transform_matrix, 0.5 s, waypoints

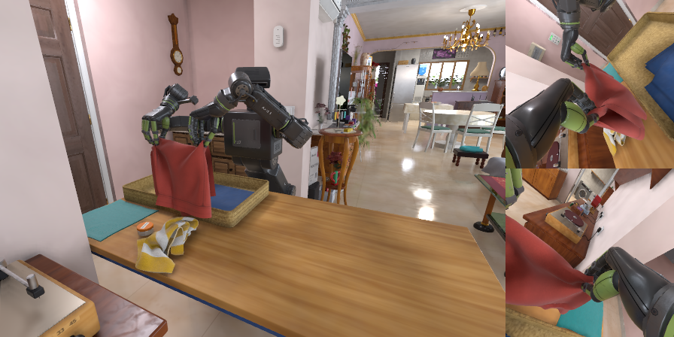R 585 -106 1114, 26 0 -97, 97 0 26, 2, tips 15 30 124, 22 48 125, 2 47 125, -13 47 122, -28 49 109. L 582 96 1129, 25 -15 -96, 0 99 -16, 0, tips 17 -31 123, 21 -46 124, 5 -45 125, -12 -47 122, -28 -49 110. Base. Camera 1218 614 1295, -85 -44 -31, -46 89 -1
right matrix: -0.003 0.967 0.256 0.585 1.000 0.004 -0.002 -0.106 -0.003 0.256 -0.967 1.114; gripper: 0.002; thumb: 0.015 0.030 0.124; index: 0.022 0.048 0.125; middle: 0.002 0.047 0.125; ring: -0.013 0.047 0.122; little: -0.028 0.049 0.109
left matrix: -0.969 -0.001 0.249 0.582 -0.040 0.988 -0.152 0.096 -0.245 -0.157 -0.957 1.129; gripper: 0.000; thumb: 0.017 -0.031 0.123; index: 0.021 -0.046 0.124; middle: 0.005 -0.045 0.125; ring: -0.012 -0.047 0.122; little: -0.028 -0.049 0.110
base: 0.000 0.000 0.000

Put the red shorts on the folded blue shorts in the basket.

right matrix: -0.001 0.978 0.207 0.590 1.000 0.002 -0.004 -0.106 -0.005 0.207 -0.978 1.052; gripper: 0.000; thumb: 0.018 0.060 0.112; index: 0.019 0.031 0.116; middle: 0.005 0.039 0.120; little: -0.028 0.050 0.109
left matrix: -0.968 -0.001 0.251 0.587 -0.040 0.988 -0.150 0.096 -0.248 -0.156 -0.956 1.063; thumb: 0.018 -0.058 0.112; index: 0.019 -0.031 0.117; middle: 0.005 -0.038 0.120
